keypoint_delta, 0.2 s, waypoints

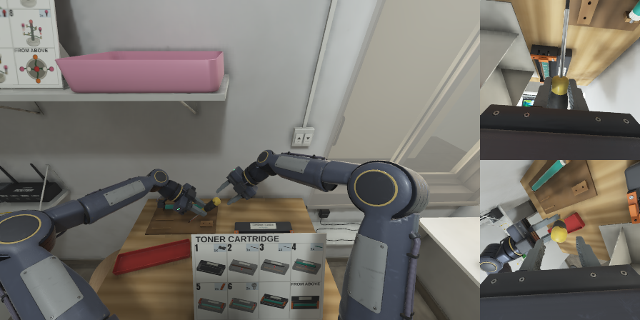R -58 501 452, -71 71 -1, 66 65 -37, 52. L -148 584 452, 68 74 1, -1 0 100, 27. Base. Camera 765, 0 59 81, 100 0 0

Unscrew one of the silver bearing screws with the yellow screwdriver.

R483515501507507517493493482 L500500500500500490500500510 B500500500
